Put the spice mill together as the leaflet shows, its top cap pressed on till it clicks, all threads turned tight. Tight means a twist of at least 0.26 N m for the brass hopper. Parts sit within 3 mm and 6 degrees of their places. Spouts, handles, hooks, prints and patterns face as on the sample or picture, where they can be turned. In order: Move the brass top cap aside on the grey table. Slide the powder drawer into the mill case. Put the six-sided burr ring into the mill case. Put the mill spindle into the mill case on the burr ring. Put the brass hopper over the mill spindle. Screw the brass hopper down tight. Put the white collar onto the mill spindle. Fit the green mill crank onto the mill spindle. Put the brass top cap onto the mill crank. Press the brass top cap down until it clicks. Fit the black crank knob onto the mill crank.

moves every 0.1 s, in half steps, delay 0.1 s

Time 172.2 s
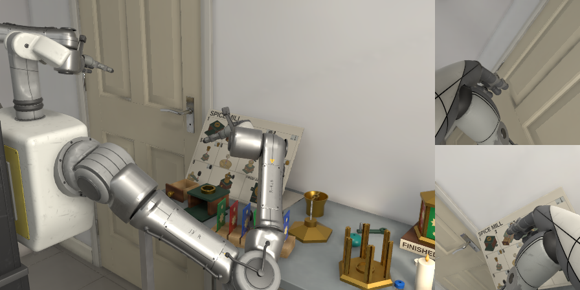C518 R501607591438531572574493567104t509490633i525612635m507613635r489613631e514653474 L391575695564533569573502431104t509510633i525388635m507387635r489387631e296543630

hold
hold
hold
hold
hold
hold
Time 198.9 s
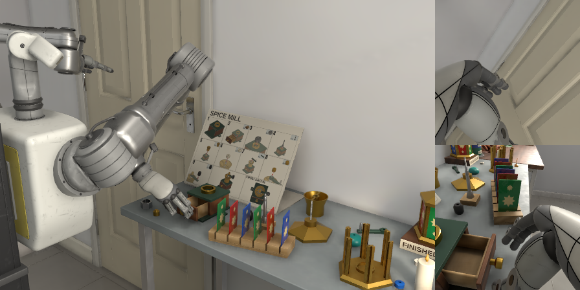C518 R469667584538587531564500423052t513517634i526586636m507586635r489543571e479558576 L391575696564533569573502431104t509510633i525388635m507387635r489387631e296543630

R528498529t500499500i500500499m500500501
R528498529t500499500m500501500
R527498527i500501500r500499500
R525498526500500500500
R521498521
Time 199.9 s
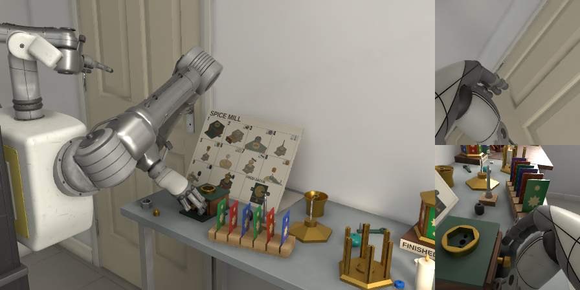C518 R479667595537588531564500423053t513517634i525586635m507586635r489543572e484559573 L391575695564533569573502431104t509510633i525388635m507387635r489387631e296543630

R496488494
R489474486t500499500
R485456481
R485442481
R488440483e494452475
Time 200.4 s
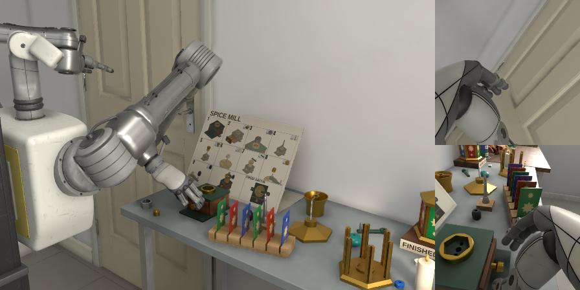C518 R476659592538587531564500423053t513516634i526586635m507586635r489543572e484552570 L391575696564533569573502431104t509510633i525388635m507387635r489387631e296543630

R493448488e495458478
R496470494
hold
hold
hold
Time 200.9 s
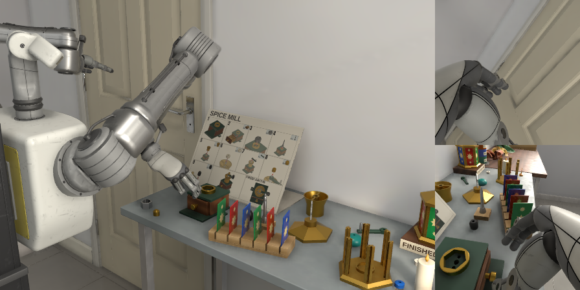C518 R475652591538587531564500423053t513516634i526586635m507586635r489543572e483546567 L391575696564533569573502431104t509510633i525388635m507387635r489387631e296543630

hold
Rt499498501i499504501m499495498
Rt498490502i496513502m498481488
Rt497485501i495517501m499467469
Rt497482499i494520498m500469455
Rt497484497i494514497m502484462
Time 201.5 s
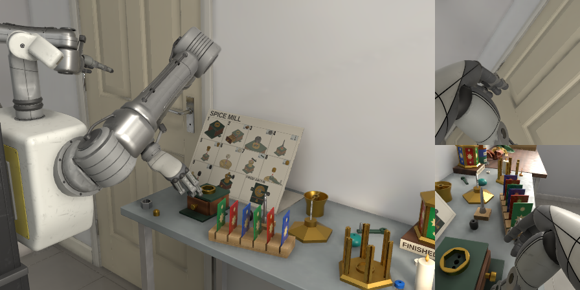C518 R475652591538587531564500423059t511506636i522599637m505564621r489543572e483546567 L391575696564533569573502431104t509510633i525388635m507387635r489387631e296543630

Rm501495478
Ri498502499m500499491
hold
R499498497500498500500t501504501i500498501
R494498499499492502500t501508501i500496501
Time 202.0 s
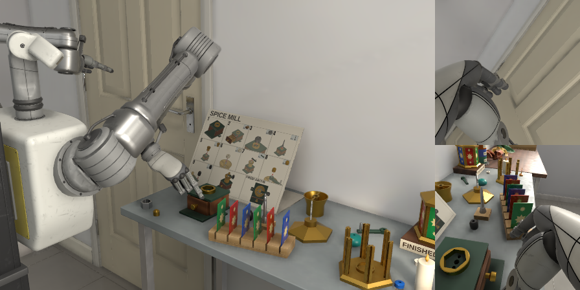C518 R475652591538587531564500423072t509490633i516610635m506547580r489543572e483546567 L391575696564533569573502431104t509510633i525388635m507387635r489387631e296543630

R486498502497482501500t502510501i500493501
R479500506497472501500t502511500i500490500
R472500507496466500500t502510500i500490500
R470500507495462502500t502510500i500491499
R469500509495458502500t502510500i500491500
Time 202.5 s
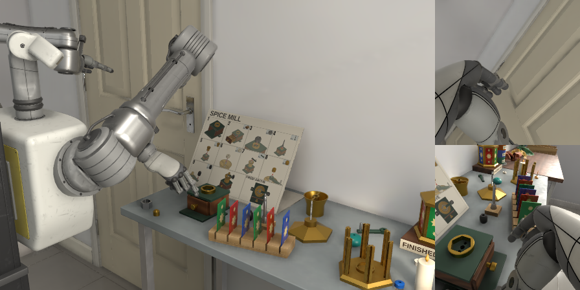C518 R470652593529589536580498440049t511506634i516597636m506547580r489543572e479544568 L391575696564533569573502431104t509510633i525388635m507387635r489387631e296543630

R468500511495458502500t502510500i500490500
R466500510495458502500t502508500i500490500
R466502510495458502500t500503500i500495500r500500499e481488502
R468502511495458502500t500497500i499500500r500501500
R468500511495458502500t500499500i500499500
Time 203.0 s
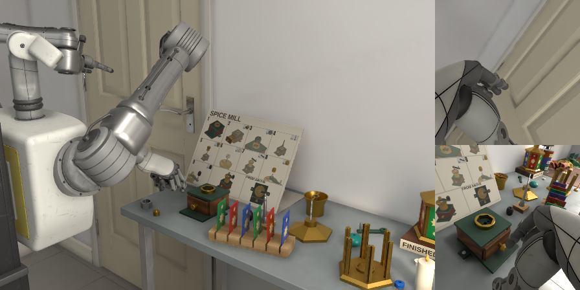C518 R460653597513591539597497476032t513517634i517584636m506547580r489543571e474541569 L391575696564533569573502431104t509510633i525388635m507387635r489387631e296543630

R469500509495458502500t500502500i500498500
R468500511495458502500t500501500
R468500511495458502500t501509499i501489499m500500498r500500498
R468500511495458502500t500501500i500499500m501500500r500499500e496488494
R469500514495458502500m500500501
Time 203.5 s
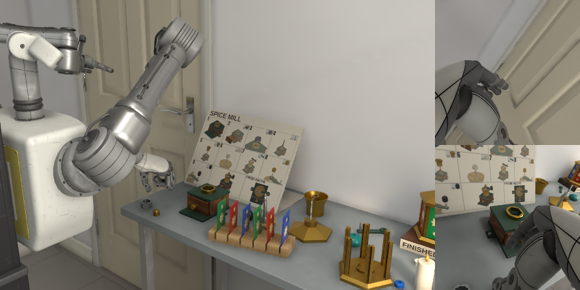C518 R450653600496593535599498515025t514521634i517578635m506547579r489544571e472539568 L391575696564533569573502431104t509510633i525388635m507387635r489387631e296543630

R471508515496462503500r500500501
R474518516496468503500t500499500
R480528517497482501500
R488528516500494500500
R494518508
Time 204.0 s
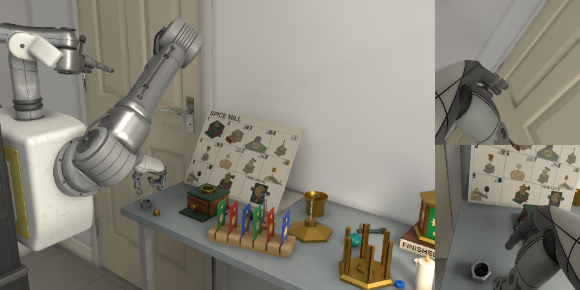C518 R443658605487595529591500541029t513519634i517582636m506547580r489544571e472542571 L391575695564533569573502431104t509510633i525388635m507387635r489387631e296543630

hold
hold
R500498496
R498502499
R495516506
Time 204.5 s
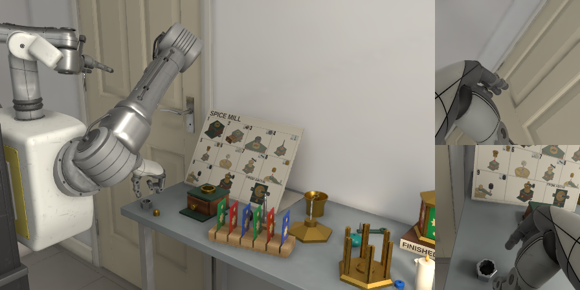C518 R443660606486595530591500542029t513519634i517582636m506547580r489544571e472544572 L391575695564533569573502431104t509510633i525388635m507387635r489387631e296543630

R493532514
R491538518e484536528
R492534516
R493526510
R496516505
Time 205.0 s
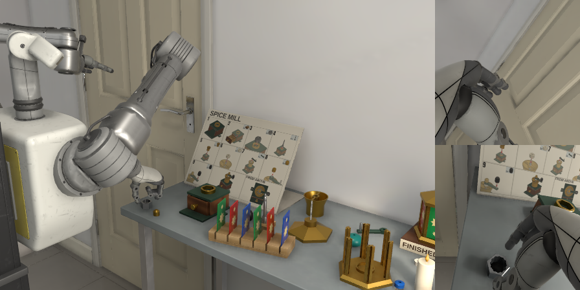C518 R440668611487595529591500541029t513519634i517582636m506547580r489544571e469552578 L391575696564533569573502431104t509510633i525388635m507387635r489387631e296543630

R499506502
hold
hold
Rt500502500i499498500
Rt501505500i500494500
hold
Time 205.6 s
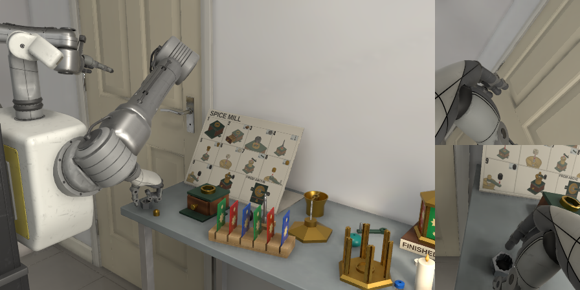C518 R440670611487595530591500541027t514521634i516580636m506547580r489544571e469553578 L391575696564533569573502431104t509510633i525388635m507387635r489387631e296543630

Rt501504500i500494500
Rt501504500i500494500
Ri500494499
Rt500500501i500494499
Rt500499500i500499500
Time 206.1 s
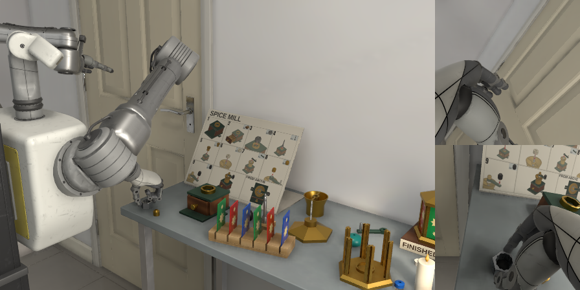C518 R440670611487595530591500541018t514525634i517572635m506547580r489544571e469553578 L391575696564533569573502431104t509510633i525388635m507387635r489387631e296543630

Rt501508498i501493498m500500499r500500499
Rt501516496i502485496m500500496r500500497
R499496497t502520495i503480494
R504478497t501519495m500500496r500500497
R511458496t501519495i502481494m500500497r500500497
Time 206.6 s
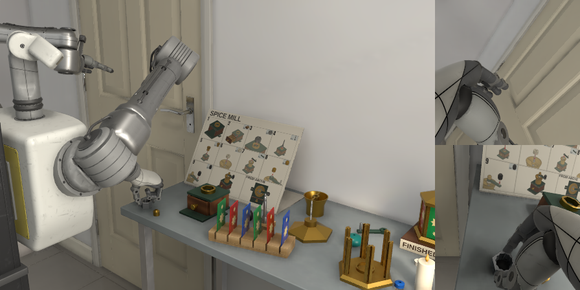C518 R440668611487595530591500541016t515526634i518570635m506547576r489544568e469551577 L391575696564533569573502431104t509510633i525388635m507387635r489387631e296543630

R536446495500502500500t502520495m500500497r500500497
R560446491500504500500t502519495m500500497r500500497
R580452490500506500500t502520495m500500497r500501497e556452436
R590460488500506500500t502520495m500500497r500501497e558460432
R590462488500506500500t502520495m500500497r500501497e558466431
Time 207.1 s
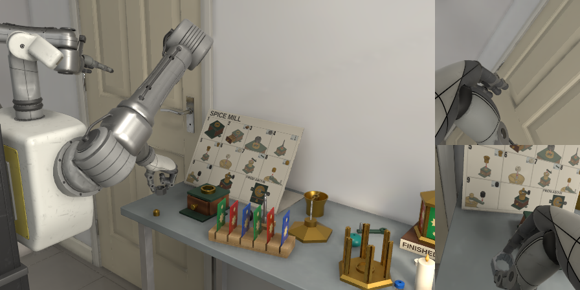C518 R457656610488595530592500538016t515526634i516570635m507547571r489545563e481539562 L391575695564533569573502431104t509510633i525388635m507387635r489387631e296543630

R590464488500506500500t501520495m500501497e557472430
R592464489500506500500t501520495r500501498e551474427
R592464489501506498500t501520495m500501498e545478426
R590468488501506498500t501520495r500502499e541484431
R583478489500506500500t501520495e537492442
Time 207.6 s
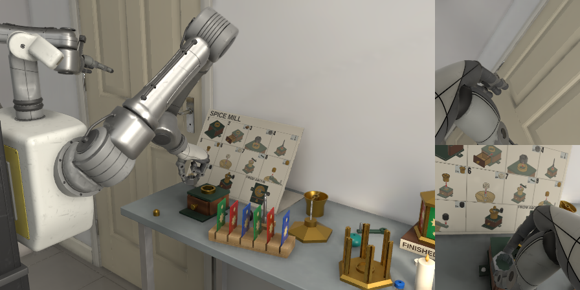C518 R482647607489595531594500533016t515526634i516570635m507548568r489546560e495532542 L391575695564533569573502431104t509510633i525388635m507387635r489387631e296543630

R559502493t501520495e528508474
R529526494t501520495e518522504
R510522498t501519495
R503508499t501519495
Rt501520495
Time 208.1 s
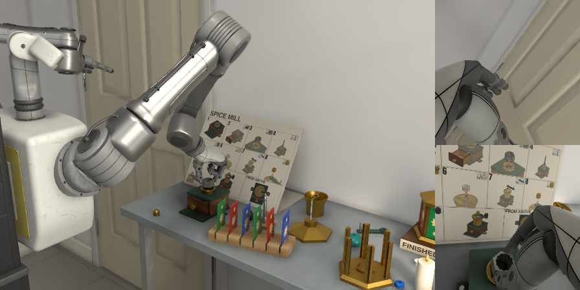C518 R491650607489595531595501532016t515526634i516570635m507548567r489547560e500534539 L391575696564533569573502431104t509510633i525388635m507387635r489387631e296543630

Rt501520495
Rt501519495
Rt501519495
R499500497501504498500t501519495
R497504496503508495500t500520495
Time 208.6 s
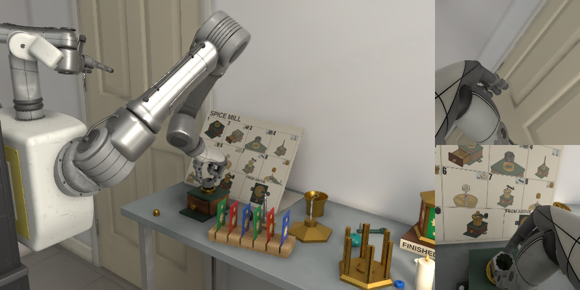C518 R491650607490595531595500531016t515526634i516570635m507548567r489547560e499535540 L391575696564533569573502431104t509510633i525388635m507387635r489387631e296543630

R497508496504508495500t500520495
R499510497t500519495
R502510496t500519495
R502510496t500520495
R500510496t500520495
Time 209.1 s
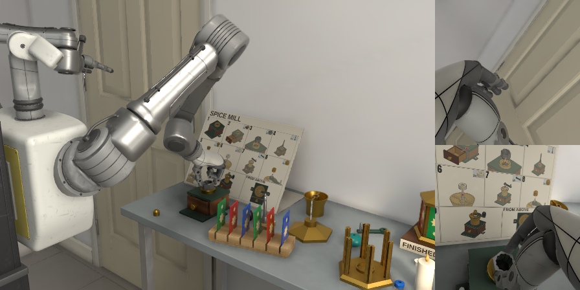C518 R490652607493594533596497527016t515526634i516570635m507548567r489547560e499537543 L391575695564533569573502431104t509510633i525388635m507387635r489387631e296543630

R501510498t500520495
R501508498t500520494
Rt500520494
Rt500520495
Rt500520495
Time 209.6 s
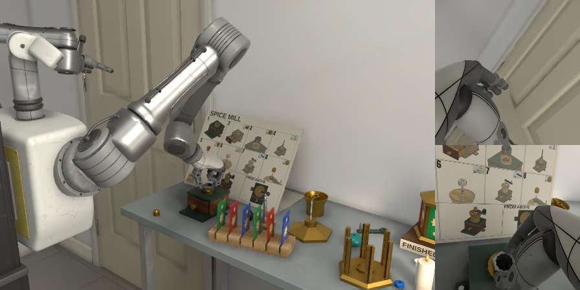C518 R490654607493594533596497527016t515526634i516570635m507548567r489547560e500539544 L391575696564533569573502431104t509510633i525388635m507387635r489387631e296543630

Rt500520495
Rt500510498i502491498
Rt500501500i500500501
Rt500499500i500501500
hold
Rt500499500i500500499
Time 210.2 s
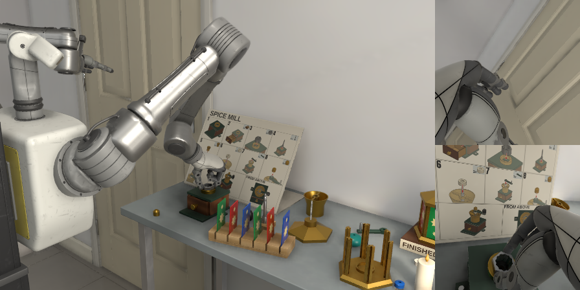C518 R490654607493594533596497527019t514524634i516572636m507548567r489547560e500539544 L391575696564533569573502431104t509510633i525388635m507387635r489387631e296543630

Ri500501500
R499486493t499496500i500505500m500500501
R502464487t499493500i500509500m500499506r500498505
R514450471502502501500t499495500m500498508
R534448452504504500500t500499500m500498508r500499506e536482413
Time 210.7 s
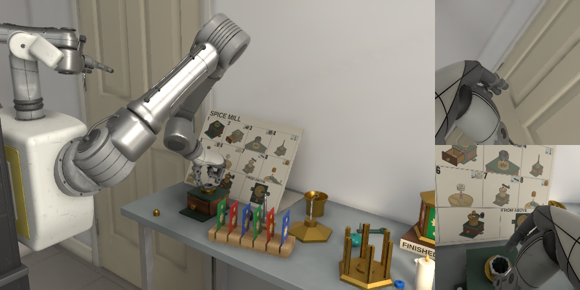C518 R492648604493594533596497527029t513518634i516580635m507547573r489545564e500534538 L391575696564533569573502431104t509510633i525388635m507387635r489387631e296543630

R556462436506508501500t500502500m500500506r500499506e558502390
R572482426509510504500m500501504e569528376
R579494421509512504500m500501503r500499504e572546362
R579496421510512503500r500499502e559556355
R577496420510512503500e544560350
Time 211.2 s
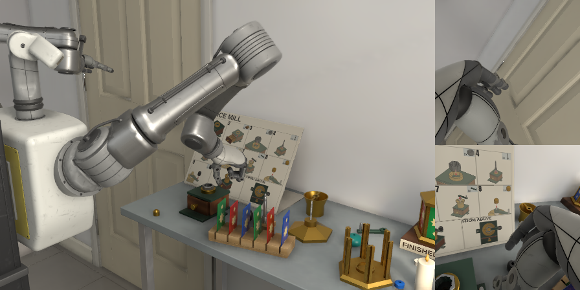C518 R510643585494591541598498518027t514520634i516581635m507547580r489544571e517542502 L391575695564533569573502431104t509510633i525388635m507387635r489387631e296543630

R577496420510512503500e528566347
R576496421510512503500e510562351
R577498424510512503500e496562362
R562508446508510502500e496550409
R540528482504506502500
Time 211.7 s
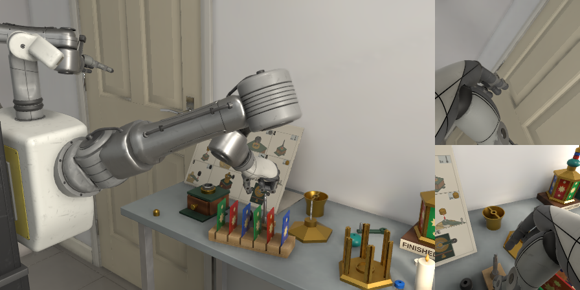C518 R530643566496587549600500508027t514520634i516581635m507547580r489543571e519558465 L391575695564533569573502431104t509510633i525388635m507387635r489387631e296543630

R519530507502504501500
hold
hold
R496496498
hold
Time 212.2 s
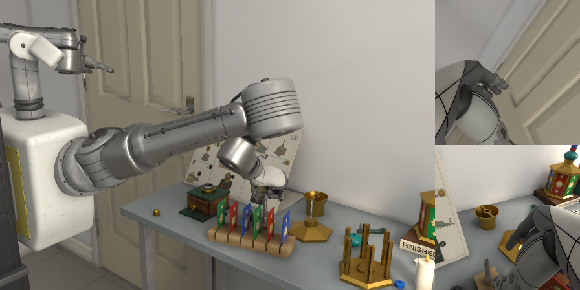C518 R533647567497587550600500506027t514520634i516581635m507547580r489543571e521559468 L391575695564533569573502431104t509510633i525388635m507387635r489387631e296543630

R499508506t501503500i500497500
R497522519t501507500i500494500
R498532528t502510500i500491500
R498532528t501504500i500496500
R497526521501500498500t501503500i500496500
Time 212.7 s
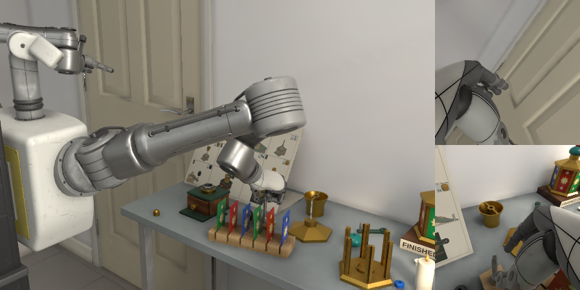C518 R533652572497587550600500506016t515528634i517574635m507547580r489543571e523560474 L391575695564533569573502432104t509510633i525388635m507387635r489387631e296543630

R496518513
R496510507t501508498i501491498m500500498r500500498
Rt500501500i499499500m500500501r501500500
Rt500503499i500497499m500500501r500500499
Rt500509498i501491498m500500498r500500498
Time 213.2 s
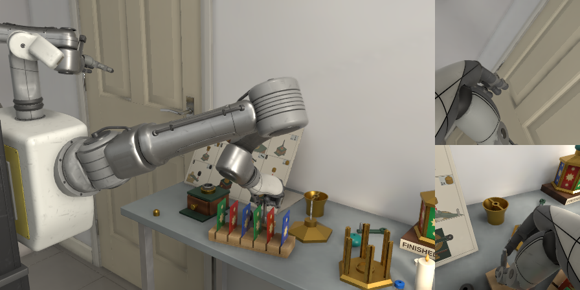C518 R532656575497586550600500506010t516532633i517570635m507547580r490543571e525562481 L391575695564533569573502431104t509510633i525388635m507387635r489387631e296543630

Rt500499500i500500501m500501500r499500501
Rt500504499i501496499m500500499r500500499
Rt499493502i499507502m500500502r500500502
R498498499
hold
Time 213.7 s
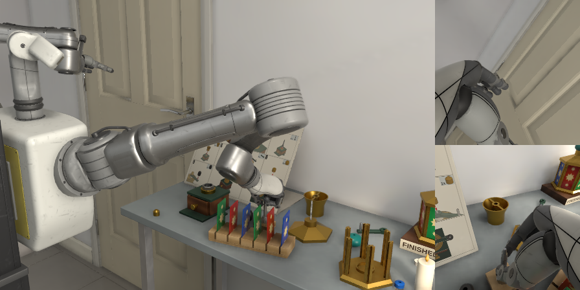C518 R532656575497586550600500506010t515532634i517570635m507547580r489543571e525562481 L391575695564533569573502431104t509510633i525388635m507387635r489387631e296543630

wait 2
Rt501505500i500495500
Rt501506500i500494500
Ri500493500
Rt501505500i501493500
Rt501504500i501493500
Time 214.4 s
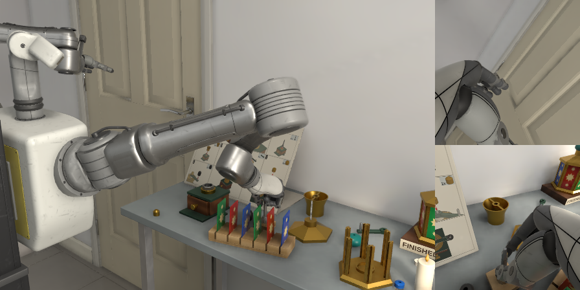C518 R532656575497586550600500506004t516536634i517564636m507547580r489543571e525562481 L391575695564533569573502431104t509510633i525388635m507387635r489387631e296543630

Rt501504500i501493500
Rt500501500
Rt500505498i501493497m500500499r500500499
Rt501510497i502490496m500500496r500500497
Rt501512496i501490496
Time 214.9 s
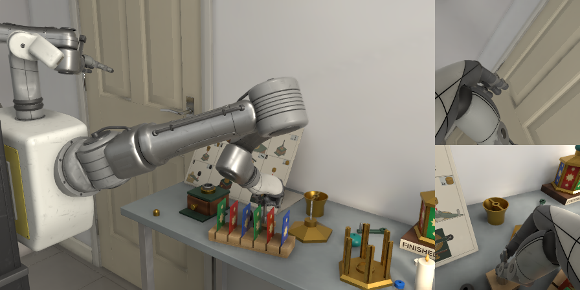C518 R532656575497586550600500506000t516537635i518559637m507547580r489543571e525561481 L391575695564533569573502431104t509510633i525388635m507387635r489387631e296543630

R498484499t501512496i501489496m500500497r500500497
R498462499t501511497m500500497r500500497e490480488
R486446506500502500500t501510497i502489496m500500497r500500497e488470497
R465438521500506500500t501510497m500500497r500500497e489468522
R443444539500510500500t501511497m500500497r500501497e495468560
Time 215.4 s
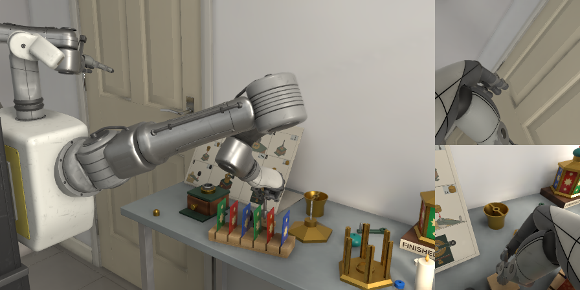C518 R530648576498586550600500505000t517539634i517559636m507547574r489544566e523556481 L391575695564533569573502431104t509510633i525388635m507387635r489387631e296543630

R425458553500514500500e497468597
R418468558500514500500t501511497m500500497r500501497e490468620
R417470560500514500500
R416470559500516500500t501511497m500500497r500501498
R416470557500516500500
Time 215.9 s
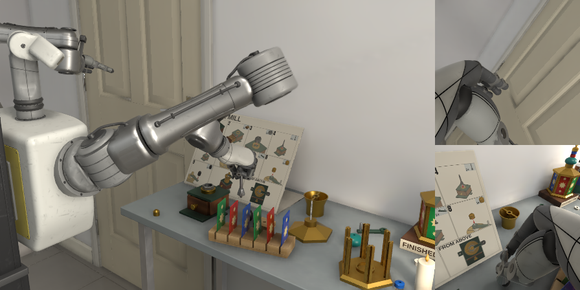C518 R511638591504586550600500492000t517539634i518559636m507547570r489545562e520548511 L391575696564533569573502432104t509510633i525388635m507387635r489387631e296543630

R419474556499516502500t501511496m500501498r500502499e457480619
R419478556499516502500t501511496e448482615
R433494545500512500500t501510496
R458520526t501510497
R482530509
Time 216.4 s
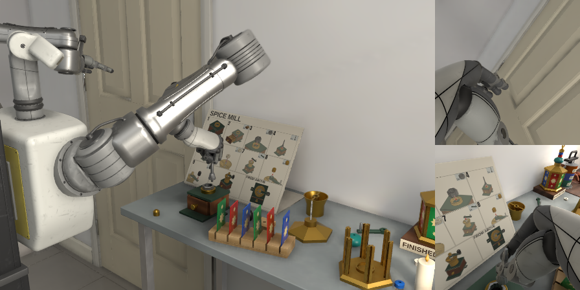C518 R491634605511587549598500478000t517539634i518559636m507548568r489547560e509546538 L391575696564533569573502432104t509510633i525388635m507387635r489387631e296543630

R498516499
hold
hold
hold
R499498497500504500500
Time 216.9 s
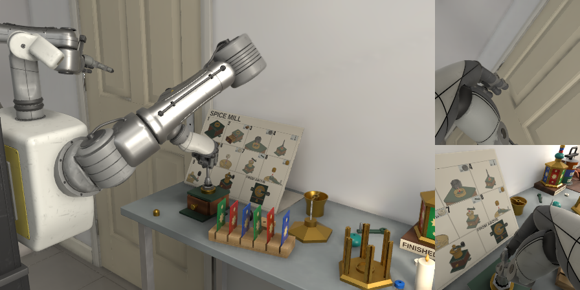C518 R490637606511587549598500478000t517539634i518559636m507548568r489547560e509547540 L391575695564533569573502431104t509510633i525388635m507387635r489387631e296543630

R498502499498512499500
R498504499498514499500
R498506499498510499500
R499506497
R500506496500502500500
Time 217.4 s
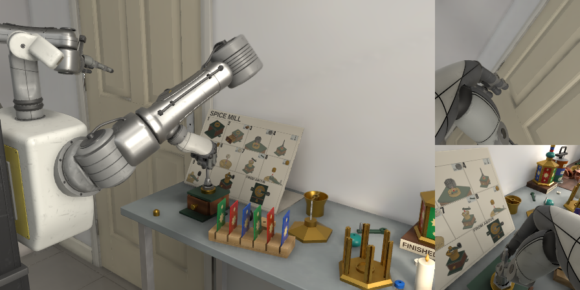C518 R490639606516587546595499470000t517539634i518559636m507548568r489547560e507549544 L391575696564533569573502432104t509510633i525388635m507387635r489387631e296543630

R502506496
R501508498
R499512497
R499498497
hold
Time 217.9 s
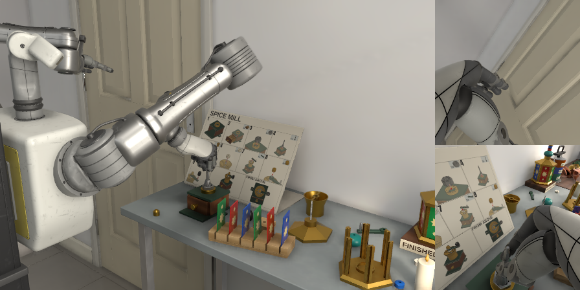C518 R490641606516587546595499469000t517542633i518556635m507548568r489547560e507550545 L391575695564533569573502431104t509510633i525388635m507387635r489387631e296543630

Rt500506498
Rt500506498
Rt500506498
Rt500506498
Rt500505498i501495498
